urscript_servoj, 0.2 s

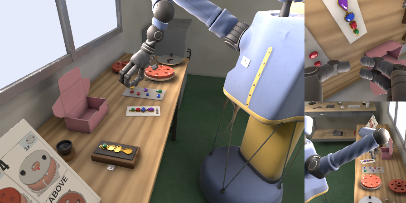R joints 129 33 -117 125 -66 -8 141, 748 -117 924, 52 3 -85, 67 60 43, 20, tips 0 -22 159, 15 20 160, -15 21 160. Torso joints 468. Base. Camera 912 733 1361, -27 -81 -52, -95 32 0
servoj([2.2502, 0.5821, -2.0435, 2.1782, -1.1530, -0.1319, 2.4617])
rq_move(221)
set_thumb([0.000, -0.022, 0.159])
set_index([0.015, 0.020, 0.160])
set_middle([-0.015, 0.021, 0.160])
set_torso([0.468])
set_base([0.000, 0.000, 0.0000])

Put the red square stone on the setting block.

servoj([2.2430, 0.6134, -2.0639, 2.0976, -1.1765, 0.0850, 2.4070])
set_thumb([0.000, -0.023, 0.160])
set_index([0.015, 0.021, 0.160])
set_torso([0.469])
set_base([0.000, 0.000, -0.0003])
